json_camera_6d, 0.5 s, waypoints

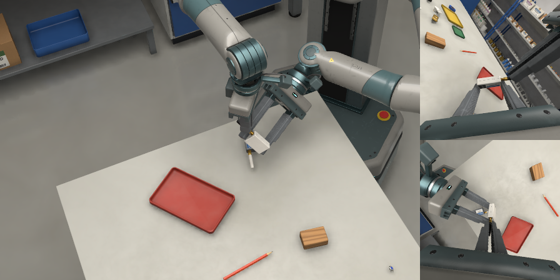R 87 -37 1674, 4 51 86, -30 83 -47, 8. L 108 4 1733, -59 80 -8, -66 -54 -52, 59. Camera 1524, -7 -58 -81
{"right": {"position": [0.087, -0.037, 1.674], "rotation": [0.953, 0.239, -0.188, -0.301, 0.828, -0.473], "gripper": 0.008}, "left": {"position": [0.108, 0.004, 1.733], "rotation": [0.461, 0.262, -0.848, -0.658, -0.540, -0.525], "gripper": 0.059}}

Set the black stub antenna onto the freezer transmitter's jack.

{"right": {"position": [0.087, -0.037, 1.672], "rotation": [0.953, 0.240, -0.187, -0.302, 0.826, -0.476], "gripper": 0.019}, "left": {"position": [0.110, 0.005, 1.735], "rotation": [0.460, 0.266, -0.847, -0.655, -0.542, -0.526], "gripper": 0.049}}
